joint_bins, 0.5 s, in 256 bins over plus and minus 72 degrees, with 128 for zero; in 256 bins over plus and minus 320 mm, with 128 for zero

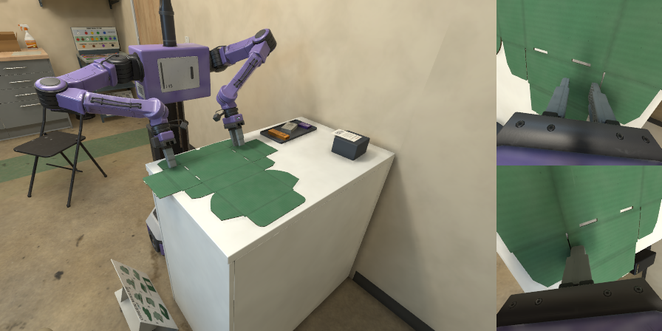R joints 77 67 86 129 26 82 -44, 472 -219 918, 46 0 -89, 89 2 46, 0. L joints 119 26 47 120 52 63 -5, 478 93 925, 43 1 -90, -90 -3 -43, 34. Torso joints 784. Base. Camera 1309 -523 1442, -66 54 -52, 61 79 4

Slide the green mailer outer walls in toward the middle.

128 137 124 140 123 129 133 1 129 128 128 137 123 131 135 108 128 128 128 128
